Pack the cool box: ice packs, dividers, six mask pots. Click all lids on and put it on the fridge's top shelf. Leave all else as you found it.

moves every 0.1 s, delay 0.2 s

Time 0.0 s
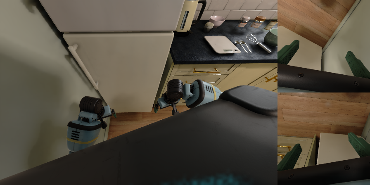C557 R539639314500600501406500467110e613588291 L447647299500600500406500467110e433619227 E480557

hold
E507498
E525491
E552482
E582471
E611462
E634454
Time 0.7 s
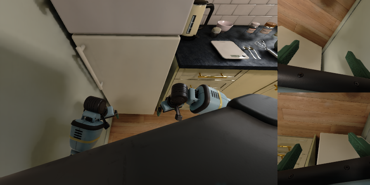C555 R546639309500600501403500475110e617589280 L453647303500600500403500476110e433619232 E486555

E652448
E662444
E665443
E659445
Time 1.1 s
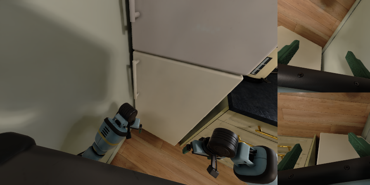C544 R577642272501600501404500528110e623591210 L494650314500600500404500529110e440622264 E516545

E647449
E628456
E603464
E573475
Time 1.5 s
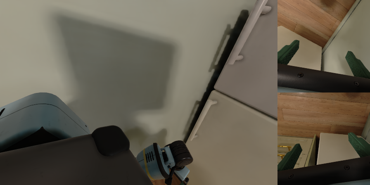C531 R584647210501600500445500584110e579596132 L547655296500600500446500584110e474626292 E557531

E542486
hold
hold
hold
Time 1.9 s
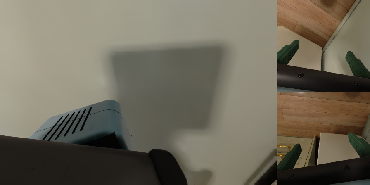C523 R570649179501600500480500598110e537598109 L568657272500600500480500598110e498629296 E578523

hold
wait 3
B498499505
B494499512
B489498520
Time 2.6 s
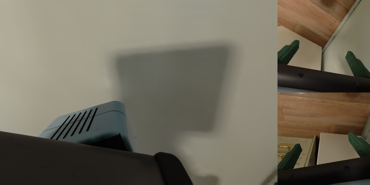C523 R569649177501600500482500598110e534599108 L569657271500600500483500599110e500629296 E580523

B485496528
B482495536
B479494544
B475493550
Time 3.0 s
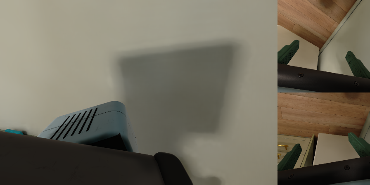C523 R569649177501600500482500598110e534598108 L569657270500600500483500598110e500629296 E580523

B472492556
B469491562
B467490567
B465489571
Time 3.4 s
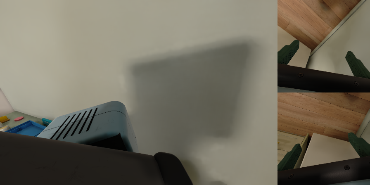C523 R569649177501600500482500598110e534599108 L569657271500600500483500598110e500629296 E580523

B463489575
B462488577
B461488579
B460488581
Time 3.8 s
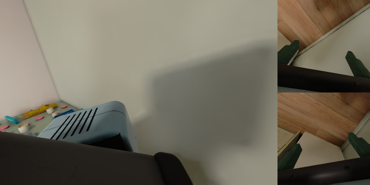C523 R569649177501600500482500598110e534599108 L569657271500600500483500598110e500629296 E580523

B460487582
B460487582
B460488580
B461488578
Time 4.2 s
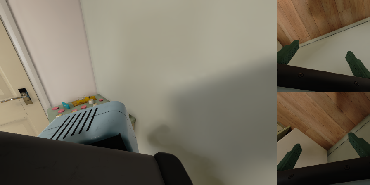C523 R569649177501600500482501598110e534599108 L569657270500600500483501599110e500629296 E580523

B463488576
B465489573
B466490568
B469491563
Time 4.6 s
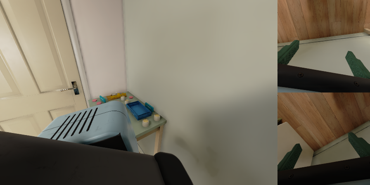C523 R569649177501600500482501598110e534599108 L569657271500600500483500599110e500629296 E580523

B472492557
B475493551
B477494545
B481495538
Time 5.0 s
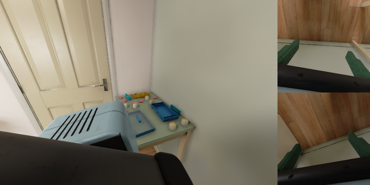C523 R569649177501600500482500598110e534599108 L569657271500600500483500599110e500629296 E580523

B485496530
B489497522
B493498514
B497499507
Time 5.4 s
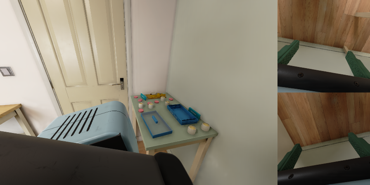C523 R569649177501600500482500598110e534599108 L569657271500600500483500599110e500629296 E580523

hold
hold
hold
hold
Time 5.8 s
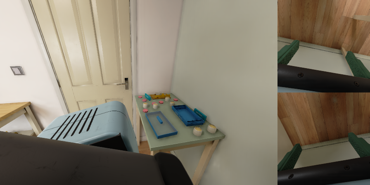C523 R569649177501600500482500598110e534599108 L569657271500600500483500599110e500629296 E580523

R505487506500499499460 L510490499500501497460e512495510
R510473513500498499460 L522479497501503495460e523490514
R515463518501497498460 L532471497501504493460e530487509
R516459519501496498461e532487515 L536467496501504491460
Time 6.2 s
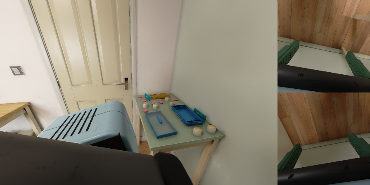C523 R570647178502600500482500598103e535599109 L571656270502600500483501599109e502628298 E580523

R516457520500496498500e540474513 L538464496501504491470
R517456520500496498500e541467513 L537463497501504491500
R517456521501496498500e537464514 L533461501501505492500e529481504
R517456521501496498500e534461515 L528458505500505493500e529476516
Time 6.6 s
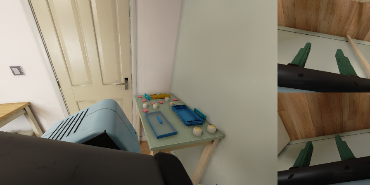C523 R576630186505600501477500597050e549593115 L586642269514599501489500599052e515622299 E580523

R517456521501496498500e531457515 L520455511500505494500e530468535
R517457521501496499500e528455516 L511455517500504496500e527463546
R517456521501496498500e524453516 L502456523500504499500e520459550
R517455521501496498500e519453517 L495457526499504501500e514456550
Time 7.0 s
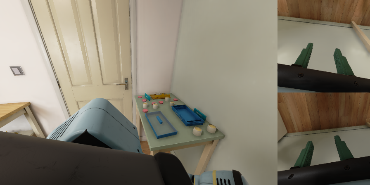C523 R584610195508600502471500596050e564576122 L598623271525597501497500600050e529611307 E580523

R517456521501496498500e516455518 L489459528499503502500e507456548
R517456521501496498500e513460520 L486462530500503503500e501458544
R517456520501496498500e510462520 L485463530500503503500e497459539
R516457520501496498500e507464520 L485462530500503503500e494460535
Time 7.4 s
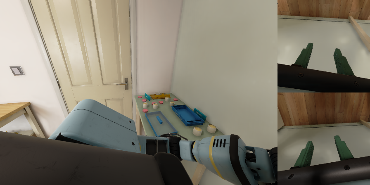C523 R591591205510599504465500594050e573556129 L596604282525597500502500600050e535593328 E580523

R514462518501497498500e505472520 L484462530500503504500e492460532
R511469515501498498500e503477516 L485462530500503504500e490460529
R507483508e501485508 L485461530500503503500e487460527
R502494502 L485463529500503503500e485461524
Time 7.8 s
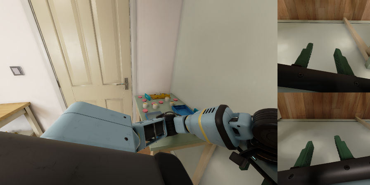C523 R598573213513599506459500591050e576541138 L590588295520598499507500600050e533575344 E580523

L487468525500502503500e486468518
R500500500 L491474520500501502500e488474513
L495486511500501502500e493485507
L498496504
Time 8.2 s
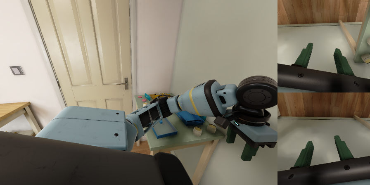C523 R599568215514599506459500591050e576537140 L583572308516599498511500599050e527559354 E580523

hold
L501500500
hold
B500502500
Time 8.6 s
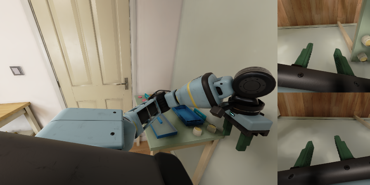C523 R599568215514599506459500591050e576537140 L582568311514599498512500599050e525555356 E580523

B500505500
B500508499
R500500501 B499511499
B498514499
B498517499
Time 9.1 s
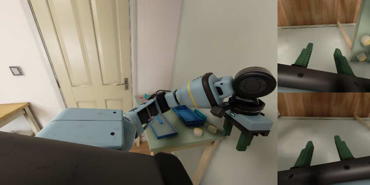C523 R599568215514599506459500591050e576537140 L582568311514599498511500599050e525555356 E580523

B498520498
B498522498
B498525498
B498528498
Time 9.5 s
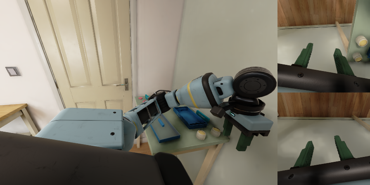C523 R599568215514599506459500591050e576537140 L582568311515599498511500599050e525555356 E580523

B498530498
B497531498
B497533497
B497535497
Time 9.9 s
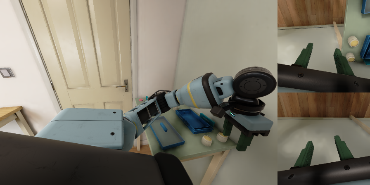C523 R599568215514599506459500591050e576537140 L582568311515599498511500599050e525555356 E580523

B497536497
B497537497
B497538497
B496539498
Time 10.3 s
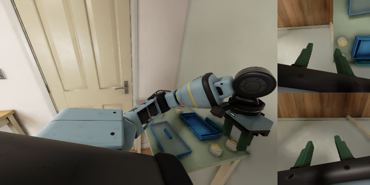C523 R599568215514599506459500591050e576537140 L582568311515599498511500599050e525555356 E580523

B496539497
B497539497
B497539497
B497538497
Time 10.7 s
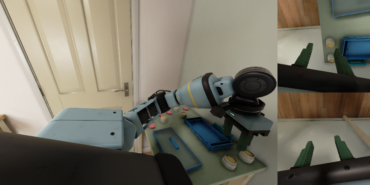C523 R599568215514599506459500591050e576537140 L582568311515599498511500599050e525555356 E580523

B497537497
B497536498
B497535498
B497533497
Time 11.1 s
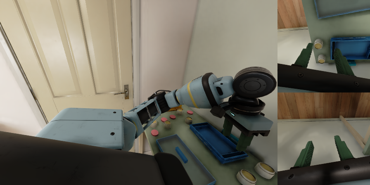C523 R599568215514599506459500591050e576537140 L582568311515599498511500599050e525555356 E580523

B497531497
B497529498
B498527498
B498525498
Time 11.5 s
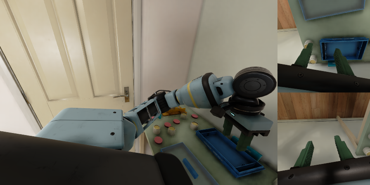C523 R599568215514599506459500591050e576537140 L582568311515599498511500599050e525555356 E580523

B498522498
B498519499
B499517499
B499514499
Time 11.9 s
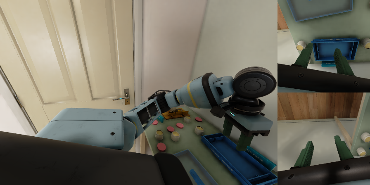C523 R599568215514599506459500591050e576537140 L582568311515599498511500599050e525555356 E580523

B499510499
B499507499
B499504500
hold
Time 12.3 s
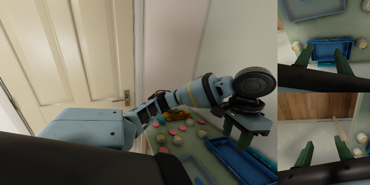C523 R599568215514599506459500591050e576537140 L582568311515599498511500599050e525555356 E580523

hold
hold
E494501
E474506
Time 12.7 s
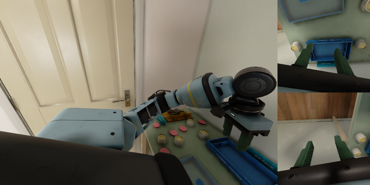C523 R599568215514599506459500591050e576537140 L582568311515599498511500599050e525555356 E580523

E442514
E411521
E391526
E388527
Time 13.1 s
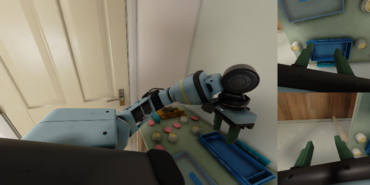C524 R600568225513599508450500587050e585536148 L574568318515599500502500600050e513554358 E574524

E405523
E437515
hold
hold
